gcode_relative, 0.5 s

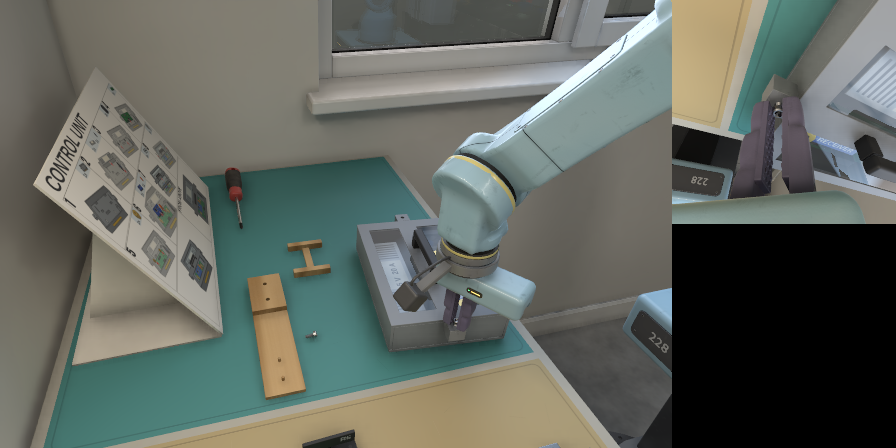R 484 -103 68, 0 0 -100, 58 -81 0, 7. Base. Camera 738 264 495, -21 -80 -57, -97 25 1

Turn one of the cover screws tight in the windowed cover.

G91 G1 X-3.7 Y-0.1 Z-0.1 A-0.2 B-0.1 C-53.7 S0.0
